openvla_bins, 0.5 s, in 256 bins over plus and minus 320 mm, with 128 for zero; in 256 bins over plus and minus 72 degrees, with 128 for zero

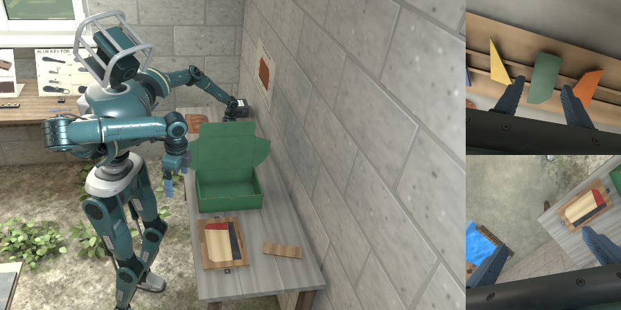R -175 82 1250, -6 80 59, 28 -56 78, 110. L -20 -116 2280, -7 80 59, 25 59 -77, 54. Base. Camera 2064, 6 -80 -59

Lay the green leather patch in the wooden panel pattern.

128 128 128 128 128 128 255 127 133 131 128 128 128 126 128 128 128
